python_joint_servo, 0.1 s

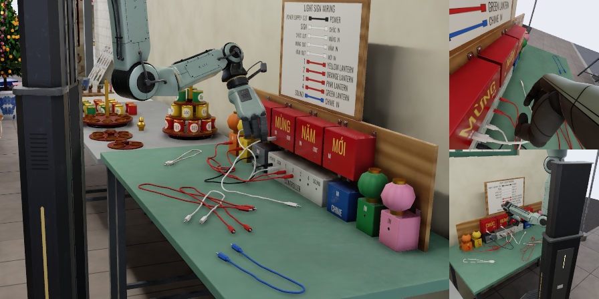R joints -42 -2 106 -31 -104 118, 445 183 153, 22 22 -95, 23 -96 -17, 9, tips 22 37 129, 24 76 131, 8 52 89, -13 49 80. Torso joints 834. Base. Camera 313 -1598 546, 1 97 -23, 100 -1 2
arm.servo_j([-0.741, -0.032, 1.849, -0.547, -1.823, 2.053])
arm.gripper.move(0.009)
arm.move_thumb(0.022, 0.037, 0.129)
arm.move_index(0.024, 0.076, 0.131)
arm.move_middle(0.008, 0.052, 0.089)
arm.move_ring(-0.013, 0.049, 0.080)
torso.move(0.834)
base.move(0.000, 0.000, 0.000)

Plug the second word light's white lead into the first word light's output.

arm.servo_j([-0.667, -0.064, 1.833, -0.573, -1.785, 2.139])
arm.move_thumb(0.022, 0.036, 0.129)
arm.move_index(0.024, 0.077, 0.130)
arm.move_middle(0.007, 0.052, 0.089)
